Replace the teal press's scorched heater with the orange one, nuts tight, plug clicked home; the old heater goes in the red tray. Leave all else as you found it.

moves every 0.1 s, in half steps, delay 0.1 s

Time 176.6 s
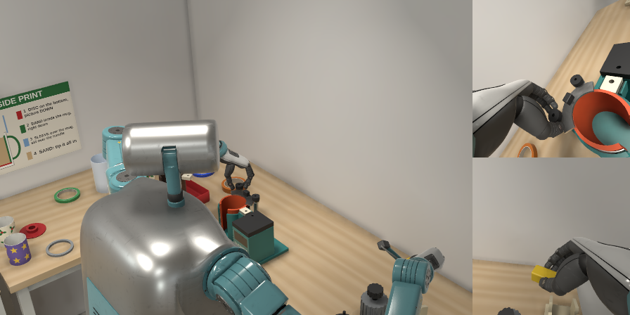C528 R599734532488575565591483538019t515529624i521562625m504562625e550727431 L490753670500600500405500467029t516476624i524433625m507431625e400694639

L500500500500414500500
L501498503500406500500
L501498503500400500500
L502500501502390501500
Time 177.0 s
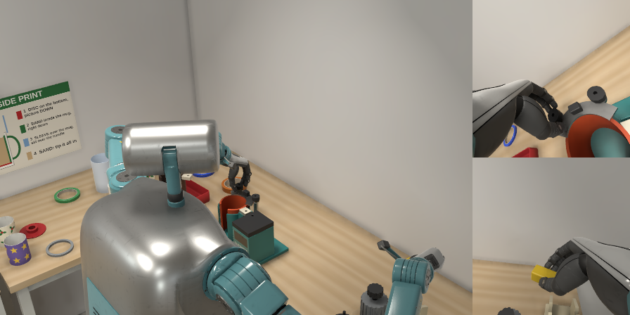C528 R599734532488575565591483538019t516529624i521563625m504562625e550727431 L490753670499600499443499418031t516476624i524431625m507431625e402694640

L502500501502380501500e597500514
L502500501502374501500
L500500500502374501500
L498502499499374502500e614508493
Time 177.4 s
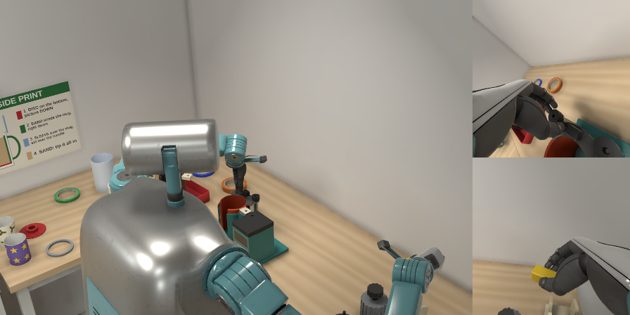C528 R599734532488575565591483538019t516529624i521563625m504562625e550727431 L490753671501600500524500403031t516476624i524431625m507431625e420694643

L499502497499382502500t500497500i500502500m500502500e604496487
L501498498499424502500t500495500i500504500m500505500e568486489
L501498498t499495500
L500500500500496500500t499495500i500504500m499500500e505488498
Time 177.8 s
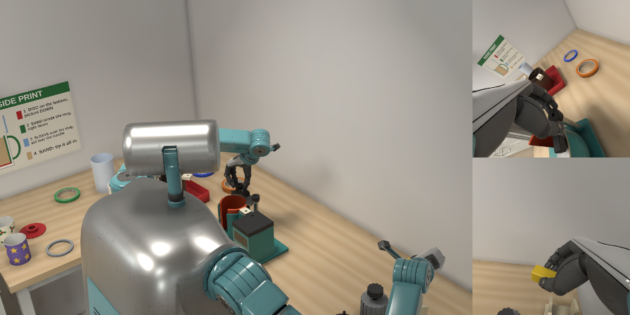C528 R599734532488575565591483538019t516529624i521563625m504562625e550727431 L490753670500600500579500439025t516473624i524434625m507433625e439694641

L500502500500508500500t499500500i500504500m500499500e496488500
L500500500500548500500t500496499i499500500m500503499e462486507
L500500500500594500500t501491497i499503499m500506498
L498502499498620499500
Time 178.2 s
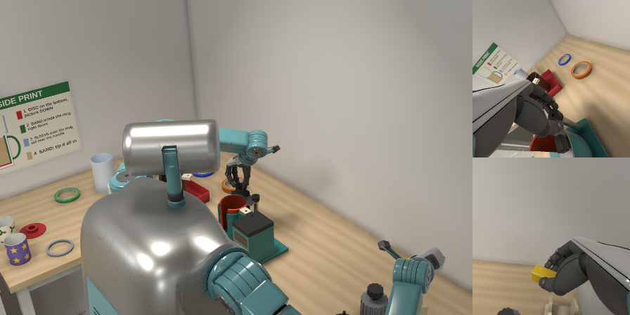C528 R599734532488575565591483538019t516529624i521563625m504562625e550727431 L490753670500600500564500423023t516472624i524434625m506434625e437692641

L498500499498624499500t500491498i500504499
L498500499500626500500t499489498i499504499m500505499
L500500500501624498500t499488497i499505499m500506499
L499500502499616497500t499486496i499506498m500507498
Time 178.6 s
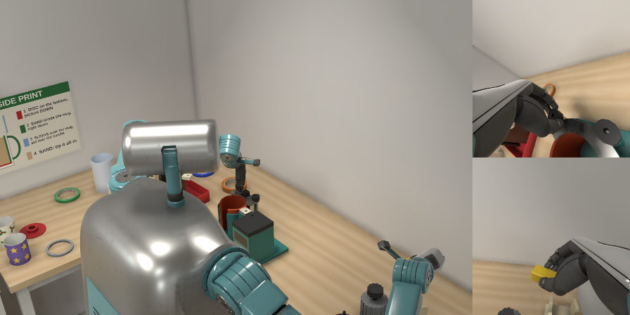C528 R599734532487575565591483538019t516529624i521563625m504562625e550727431 L490753670499600500480499402021t517470624i524435625m506434625e415692642

L499500502498606499500e432498485
L499500502500596500500
L499500502499588497500
L499500502499580497500
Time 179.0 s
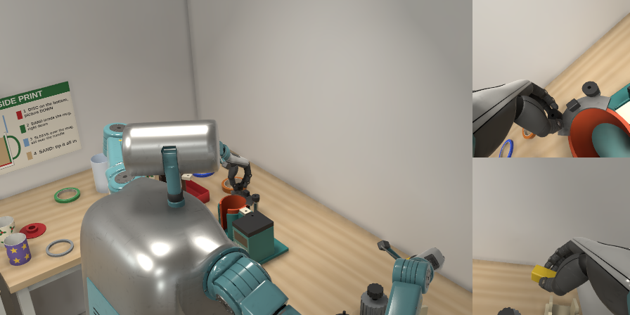C528 R599734532487575565591483538019t516529624i521563625m504562625e550727431 L490753670499600500419499441020t517470624i524436625m506435625e401692640

L501500503500578500500
L501500503500580500500
L503500503501582498500
L504498502501572498500
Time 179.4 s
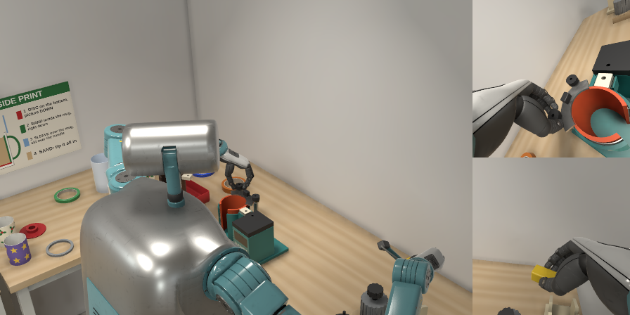C528 R599734532488575565591483538019t516529624i521563625m504562625e550727431 L489753670499600500400499493020t517470624i524436625m506435625e402693640

L504498502501544498500t497486496i499505499e526516505
hold
Rt500516495
hold
